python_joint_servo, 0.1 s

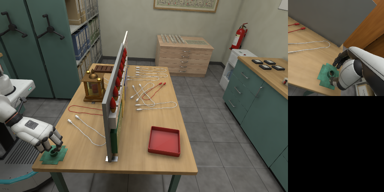R joints 51 34 89 38 42 -88, 588 -456 64, 6 2 -100, 99 -15 5, 43, tips 21 34 176, 33 99 178, 9 99 178, -14 57 94, -30 55 85. Torso joints 471. Base. Camera 993 -990 753, 5 82 -57, 100 -2 6
arm.servo_j([0.884, 0.599, 1.555, 0.669, 0.733, -1.531])
arm.gripper.move(0.043)
arm.move_thumb(0.021, 0.034, 0.176)
arm.move_index(0.033, 0.099, 0.178)
arm.move_middle(0.009, 0.099, 0.178)
arm.move_ring(-0.014, 0.057, 0.094)
arm.move_little(-0.030, 0.055, 0.085)
torso.move(0.471)
base.move(0.000, 0.000, 0.000)

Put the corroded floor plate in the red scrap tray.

arm.servo_j([0.886, 0.601, 1.553, 0.673, 0.724, -1.536])
arm.move_thumb(0.021, 0.033, 0.176)
arm.move_ring(-0.015, 0.057, 0.094)
